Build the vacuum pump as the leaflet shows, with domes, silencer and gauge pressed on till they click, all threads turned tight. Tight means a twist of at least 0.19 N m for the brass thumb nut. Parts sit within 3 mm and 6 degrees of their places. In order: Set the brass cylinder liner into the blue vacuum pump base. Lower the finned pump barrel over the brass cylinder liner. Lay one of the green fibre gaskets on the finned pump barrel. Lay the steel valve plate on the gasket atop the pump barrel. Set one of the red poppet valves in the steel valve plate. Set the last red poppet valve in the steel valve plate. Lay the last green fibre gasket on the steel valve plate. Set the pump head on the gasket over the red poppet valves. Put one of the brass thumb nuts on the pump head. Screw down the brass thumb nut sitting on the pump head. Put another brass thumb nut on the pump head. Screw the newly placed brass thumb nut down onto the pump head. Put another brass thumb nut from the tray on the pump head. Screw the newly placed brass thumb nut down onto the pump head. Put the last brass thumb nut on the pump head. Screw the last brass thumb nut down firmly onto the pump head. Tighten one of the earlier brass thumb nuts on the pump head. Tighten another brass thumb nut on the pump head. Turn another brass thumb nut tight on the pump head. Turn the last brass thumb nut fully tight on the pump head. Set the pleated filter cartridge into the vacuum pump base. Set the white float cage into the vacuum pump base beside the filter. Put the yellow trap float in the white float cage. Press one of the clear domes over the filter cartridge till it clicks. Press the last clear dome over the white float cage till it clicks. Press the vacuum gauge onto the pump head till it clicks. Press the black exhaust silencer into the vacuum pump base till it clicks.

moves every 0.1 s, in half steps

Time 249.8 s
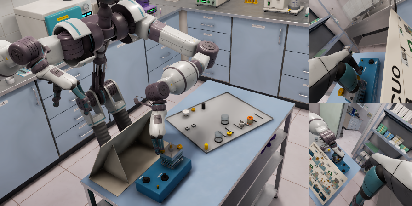C532 R407651497500600500593500463119t521486652i530630654m506630655e283633547 L480729520500600500496500600009t521463653i523421655m509445593e550674639

L518500471i500501500
L538502495i499498500
L550500505
L550500507i500499500
L537502517t493493499
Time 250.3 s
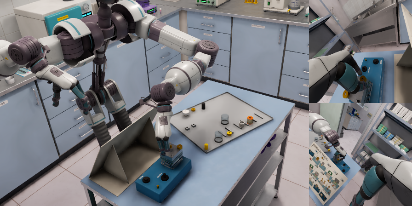C532 R407651497501600500593500463119t521486652i530630654m506630655e283633548 L488728518500600500495500600014t523468654i523421654m509445593e551673641

L510502529t496493499
L482502523t499498500e505498510
L463498508t501500500
L452500503
L448502502t501501500
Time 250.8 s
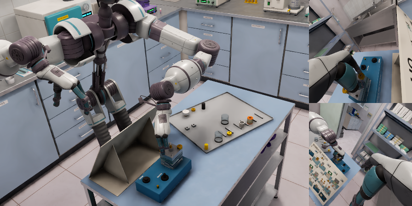C532 R407651497500600500593500463119t521486652i530630654m506630655e283632547 L484729522500600500495500600011t521462653i522414656m509445593e551673642

L467502482i501509499
L491498459
L518500471i500501500
L538500497i500499500
L550500507e520490525
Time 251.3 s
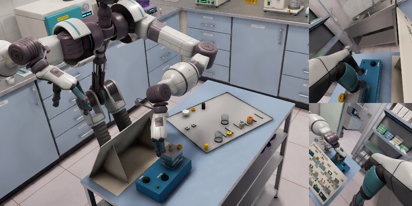C532 R407651497501600500593500463119t521486652i530630654m506630655e283633548 L483729517500600501496499600010t527464654i523422655m509445593e549674638

L550500507e518488525
L537502517t493494499e518494529
L512502527t496493498
L482504523t499498499
L463498508t501500500
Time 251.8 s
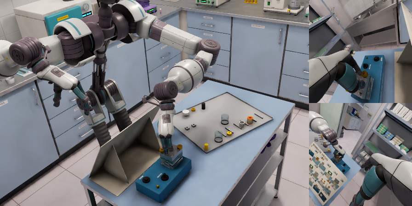C532 R407651497500600500593500463119t521486652i530630654m506630655e283633547 L489729522500600500495500600008t520461653i523420655m509445593e553673644

L452500503i500501500
L448502502
L467502484i501508498
L491498461
L518498471i500501500e497488486
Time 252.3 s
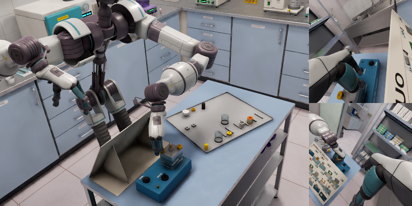C532 R407651497500600500593500463119t521486652i530630654m506630655e283633548 L480729518500600500496500600008t521463653i523422654m509445593e548674637

L538502495
L550502505i500499501
L550500507t494498499
L537502519t493494499
L512502529t495493499
